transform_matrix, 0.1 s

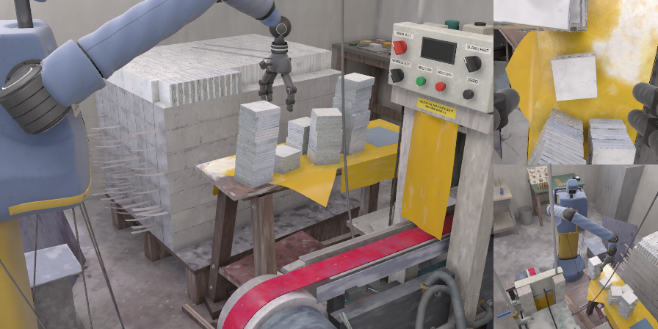R 850 224 1090, -2 0 -100, -32 95 1, 114, tips 0 -69 176, 15 67 178, -15 67 178. Base. Camera 221 -1607 1655, 25 89 -39, 96 -27 -1
matrix: -0.946 -0.323 -0.017 0.850 -0.323 0.946 0.001 0.224 0.016 0.006 -1.000 1.090; gripper: 0.114; thumb: 0.000 -0.069 0.176; index: 0.015 0.067 0.178; middle: -0.015 0.067 0.178
base: 0.000 0.000 0.000

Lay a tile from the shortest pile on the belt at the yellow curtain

matrix: -0.928 -0.372 -0.007 0.865 -0.372 0.928 0.007 0.231 0.004 0.009 -1.000 1.041; thumb: 0.000 -0.069 0.177; index: 0.015 0.068 0.178; middle: -0.015 0.068 0.178
